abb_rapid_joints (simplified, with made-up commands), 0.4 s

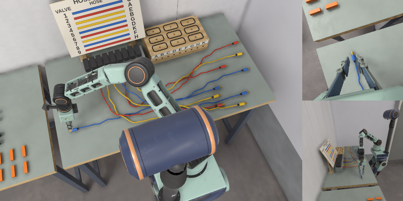R joints -16 53 52 86 -42 53 -12, 401 477 85, 0 19 -98, 100 -3 -1, 26. Torso joints 381. Base. Camera -208 216 1295, 44 -12 -89, -32 -95 -3
MoveAbsJ [-16.4,53.1,52.0,85.9,-41.9,52.6,-12.0], v10, fine, tool0;
g_MoveTo 25.5;
Set_torso [380.8];
Set_base [0.0,0.0,0.0];

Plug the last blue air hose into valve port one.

MoveAbsJ [-16.6,53.4,51.7,86.0,-42.0,51.8,-11.7], v10, fine, tool0;
Set_base [-0.1,0.0,0.0];
